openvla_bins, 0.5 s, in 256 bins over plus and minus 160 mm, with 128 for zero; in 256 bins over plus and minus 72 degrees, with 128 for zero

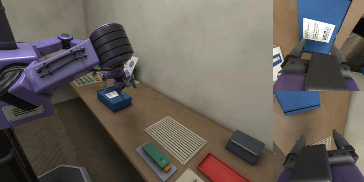R -47 6 813, 32 63 71, 66 -68 30, 94. L -192 -35 982, -4 88 47, -74 28 -61, 88. Base. Camera 563, 5 -89 -46

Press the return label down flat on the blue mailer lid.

128 128 128 128 128 128 255 88 75 129 128 128 128 254 128 128 128
